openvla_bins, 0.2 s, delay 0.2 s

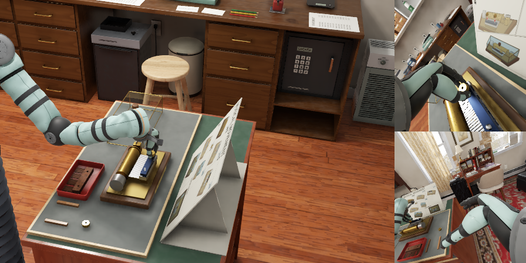R -559 166 1134, 49 -9 87, 80 45 -40, 81, tips 13 -10 103, 18 89 104, 3 90 105. L -145 67 1602, -3 81 58, -28 55 -79, 18, tips 13 -23 105, 18 -53 106, 3 -53 106. Base. Camera 1894, 4 -81 -58

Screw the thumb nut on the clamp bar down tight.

128 128 128 128 128 128 255 128 128 128 128 128 128 128 128 128 127 128 128 126 191 173 3 128 128 128 128 130 128 128 128 128 128 128 128
